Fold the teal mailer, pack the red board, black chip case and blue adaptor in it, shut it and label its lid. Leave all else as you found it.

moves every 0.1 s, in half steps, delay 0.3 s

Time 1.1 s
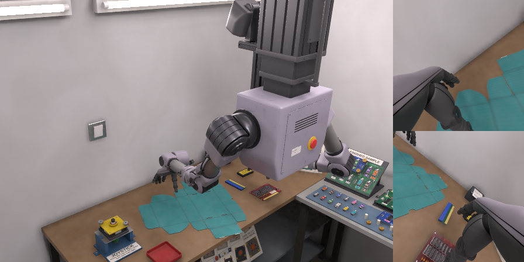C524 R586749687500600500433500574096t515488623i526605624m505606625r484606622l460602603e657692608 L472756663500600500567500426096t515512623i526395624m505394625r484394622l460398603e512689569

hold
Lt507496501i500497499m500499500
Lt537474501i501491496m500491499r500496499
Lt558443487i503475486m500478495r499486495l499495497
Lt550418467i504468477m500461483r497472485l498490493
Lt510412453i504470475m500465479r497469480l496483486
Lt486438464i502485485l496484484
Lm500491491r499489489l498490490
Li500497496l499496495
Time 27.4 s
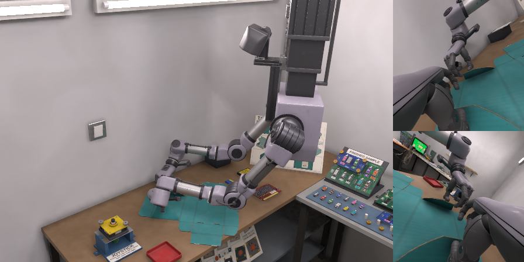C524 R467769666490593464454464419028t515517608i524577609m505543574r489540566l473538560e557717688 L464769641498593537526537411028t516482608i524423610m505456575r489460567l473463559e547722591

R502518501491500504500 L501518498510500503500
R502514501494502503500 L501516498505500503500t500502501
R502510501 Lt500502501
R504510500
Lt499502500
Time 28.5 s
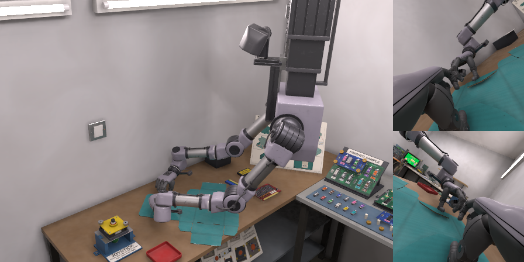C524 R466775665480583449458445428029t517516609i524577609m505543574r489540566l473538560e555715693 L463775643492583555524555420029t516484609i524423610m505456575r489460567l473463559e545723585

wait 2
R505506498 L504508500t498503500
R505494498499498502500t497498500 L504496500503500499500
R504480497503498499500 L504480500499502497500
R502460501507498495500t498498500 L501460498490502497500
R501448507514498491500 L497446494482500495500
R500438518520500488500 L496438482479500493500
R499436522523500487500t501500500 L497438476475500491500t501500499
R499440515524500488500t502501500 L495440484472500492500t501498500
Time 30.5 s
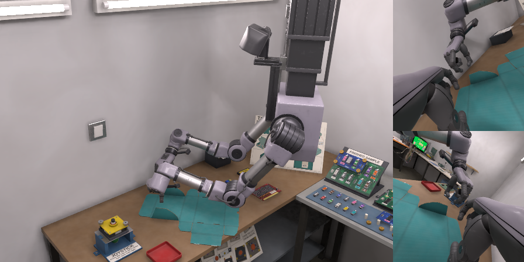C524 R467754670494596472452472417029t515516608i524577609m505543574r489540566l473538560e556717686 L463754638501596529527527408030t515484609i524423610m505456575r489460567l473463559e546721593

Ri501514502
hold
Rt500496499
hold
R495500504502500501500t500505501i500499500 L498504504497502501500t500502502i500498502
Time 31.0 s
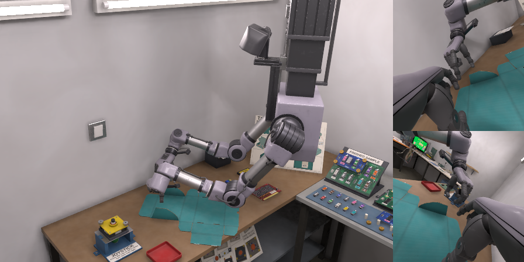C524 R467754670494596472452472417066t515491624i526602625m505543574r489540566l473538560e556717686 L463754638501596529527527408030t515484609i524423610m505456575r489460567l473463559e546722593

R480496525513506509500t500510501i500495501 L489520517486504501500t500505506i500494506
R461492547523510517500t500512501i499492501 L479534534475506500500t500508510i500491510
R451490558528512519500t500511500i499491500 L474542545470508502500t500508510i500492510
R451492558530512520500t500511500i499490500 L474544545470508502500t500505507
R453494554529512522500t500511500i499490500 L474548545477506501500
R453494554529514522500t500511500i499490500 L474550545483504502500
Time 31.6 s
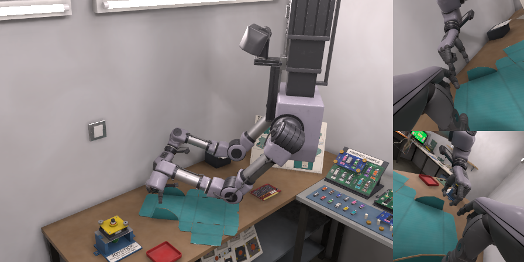C524 R462753675487597481451477416059t515498624i525599626m505543574r489540566l473538560e555716686 L461758641501598519525518405038t515489615i524417616m505456575r489460567l473463559e543718599

R452494556530514520500t500511500i499490500 L483532527
R454496553528512519500t500511500i499489500 L494510508496500503500
R472498531518506514500t500509500i499489500
R493500510t500506500i499489500 L500500500
Rt500503499i499493499r500500499l500500499
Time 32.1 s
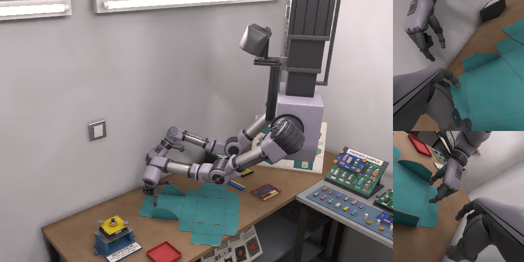C524 R448751692468594510444489418034t515514624i524583626m505543574r489540566l473538560e552713687 L455770652501600500519500402045t515494622i524413623m505456575r489460567l473463559e532705609

R500500500500502500500t500497500i500499500r500499500l500500499
R501500498t499500500i500499500r500500501l500500501
Rt500505499i499494499r500501500l500500501
Rt501516496i499483495m500500497r500500497l500500498
Rt500501500i500501500m500500501r500500499l500500499
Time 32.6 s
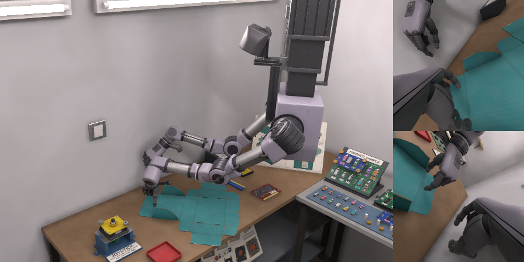C524 R445751697463591518442492419019t515523624i523570625m505543574r489540566l473538559e551713687 L454770652500600500520500402045t515494622i524413623m505456575r489460567l473463559e532705609

Rm500500501r500500501 B498499502
Rr500500502l500500501 B493495507
Rl500500501 B486488514
B478481522
B472475530
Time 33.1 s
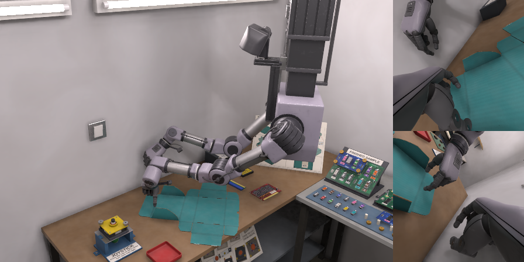C524 R445751697463591518442492419012t515527623i522566625m505543574r489540565l473538559e551713687 L454770651500600500520500402045t515494622i524413623m505456575r489460567l473463559e532705609

B466469537
B461465542
B456460547
B454458550
B452456552
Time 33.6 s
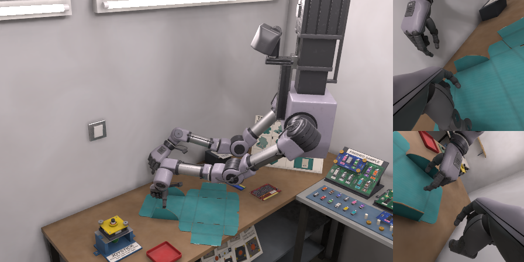C524 R453751690461591515449492414017t515524624i522569625m505543574r489540566l473538559e560713690 L467770646500600500529500404045t515494622i524413623m505456575r489460567l473463559e548705611

B450454554
B450454554
B452456552
B454457550
B456459548
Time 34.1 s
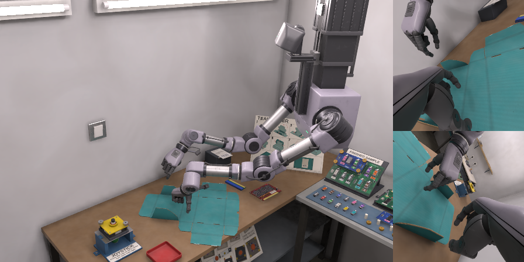C524 R473751679459591507467492406017t515524624i522569625m505543574r489540566l473538559e578713699 L495770638500600500547500412045t515494622i524413623m505456575r489460567l473463559e582705619

B460464543
B465469537
B470474532
B477480525
B484486517
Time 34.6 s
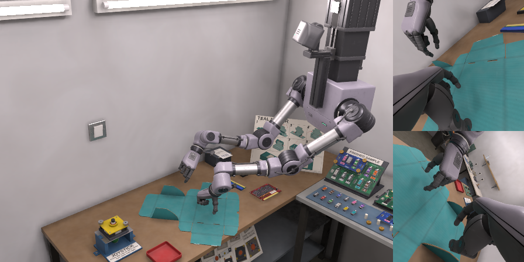C524 R492751673459591500483493402017t515524624i522569625m505543574r489540566l473538559e593713712 L521770637500600500561500421045t515494622i524413623m505456575r489460567l473463559e611705634

B491492509
hold
hold
hold
hold
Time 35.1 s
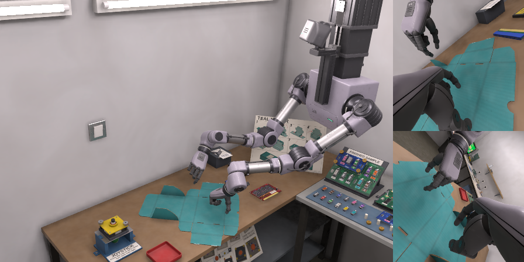C524 R503751671459591496493492401017t515524624i522569625m505543574r489540566l473538559e599713718 L535770638500600500569500427045t515494622i524413623m505456575r489460567l473463559e624705642

hold
R468522513506506514500 L502504501498500499500
R436544523512510529500 L501508503
R423554529514512533500 L501508503
R430546526513512532500
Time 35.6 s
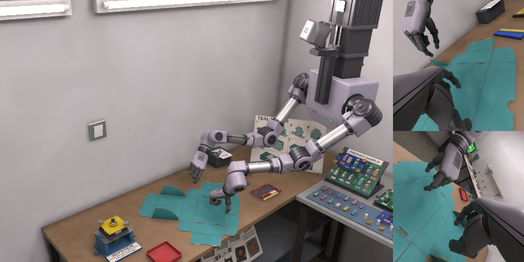C524 R503751671459591496493492401017t515524624i522569625m505543574r489540566l473538559e599713718 L535770637500600500569500427045t515494622i524413623m505456575r489460567l473463559e624705642

R458528516507508522500 L500500500
hold
hold
R500500500502500501500
hold
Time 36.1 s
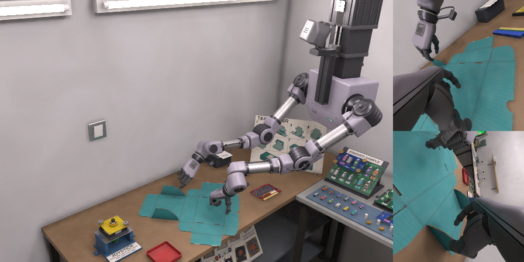C524 R487761677439579509485499401017t515524624i522569625m505543574r489540566l473538559e593708718 L535771638500600499569499427045t515494622i524413623m505456575r489460567l473463559e624705643

hold
R500520500 L500514500
R500538500 L501528498
R500544500 L504530497
R500540500 L503526499
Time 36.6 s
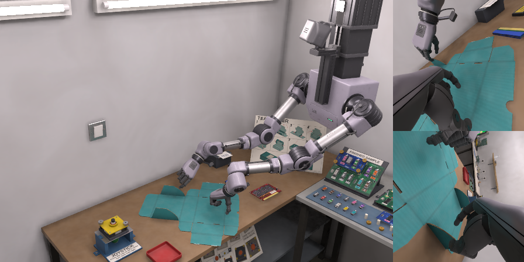C524 R486762677438578510485500401017t515524624i522569625m505543574r489540566l473538559e594709718 L536772638500600499569499427045t515494622i524413623m505456575r489460567l473463559e624705643

R500534500 L504524500
R498526499 L507524499
R500516500 L510528498
R502506501 L513534500499500497500
R504506502 Li500500501
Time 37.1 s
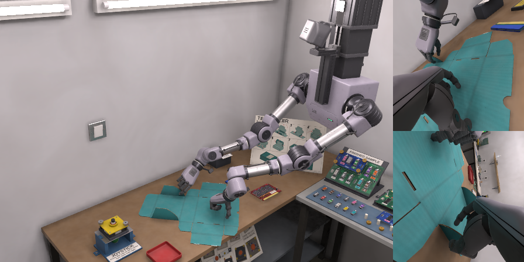C524 R486772677438578510485500401017t515524624i522569625m505543574r489540566l473538559e590705717 L536778638500600499569500427045t515494622i524413622m505456575r489460567l473463559e622703641

Lt497499500
Lt496499500
hold
Lt495499500
Li500501502
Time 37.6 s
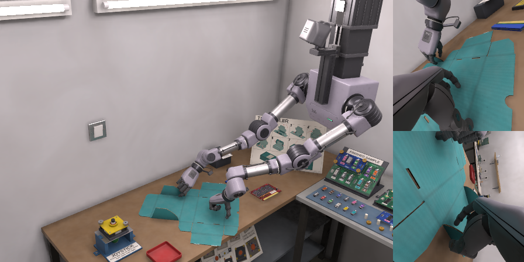C524 R485774677438577510485500401017t515524624i522569625m505543574r489540566l473538559e588703717 L535778637501600499569499427046t517495621i524412622m505456575r489460567l473463559e621702640

R505500503
R505502503 Lt494498500
Li500500502
Lt493498500
R504500502
Lt493498499
Rt500503500i500498500
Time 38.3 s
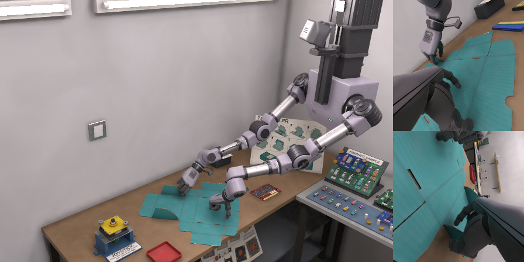C524 R486774677438577510485500401017t515524624i522569625m505543574r489540566l473538559e589703717 L535778638500600500569500427046t517495622i524413623m505456575r489460567l473463559e622702640

Rt500505500i500496500
hold
Rt500504500i500496500 Lt497499500i500499501
Rt500503500i500496500 Lt498499500
Rt500503500i500496500 Lt499499500
